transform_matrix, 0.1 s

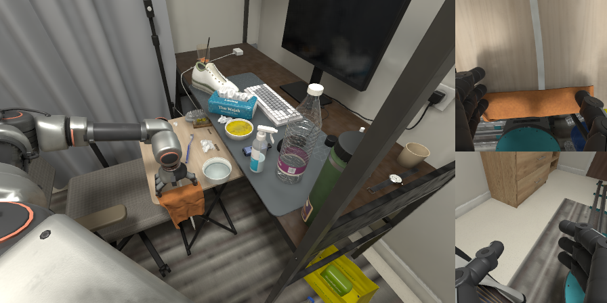R -77 -390 671, -90 16 -41, 11 98 14, 70, tips 0 -45 145, 23 43 146, 0 43 146, -23 43 146. L 446 424 667, 11 14 -98, 67 -75 -3, 114, tips 0 67 145, 23 -64 146, 0 -65 147, -23 -64 147. Base. Head 28 45. Camera 121 37 1312, 63 33 -71, 47 -88 0
right matrix: -0.429 0.113 -0.896 -0.077 -0.082 0.983 0.164 -0.390 0.899 0.144 -0.413 0.671; gripper: 0.070; thumb: 0.000 -0.045 0.145; index: 0.023 0.043 0.146; middle: 0.000 0.043 0.146; ring: -0.023 0.043 0.146
left matrix: 0.739 0.665 0.108 0.446 0.652 -0.746 0.137 0.424 0.172 -0.031 -0.985 0.667; gripper: 0.114; thumb: 0.000 0.067 0.145; index: 0.023 -0.064 0.146; middle: 0.000 -0.065 0.147; ring: -0.023 -0.064 0.147
base: 0.000 0.000 0.000
head: 0.489 0.784

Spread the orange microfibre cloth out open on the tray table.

right matrix: -0.429 0.114 -0.896 -0.076 -0.081 0.983 0.163 -0.390 0.900 0.143 -0.412 0.672; thumb: 0.000 -0.044 0.145; index: 0.023 0.043 0.147; middle: 0.000 0.043 0.147; ring: -0.023 0.043 0.147
left matrix: 0.738 0.667 0.100 0.453 0.652 -0.744 0.146 0.453 0.172 -0.042 -0.984 0.664; gripper: 0.111; thumb: 0.000 0.064 0.146; index: 0.023 -0.065 0.146; ring: -0.023 -0.065 0.147
head: 0.487 0.784
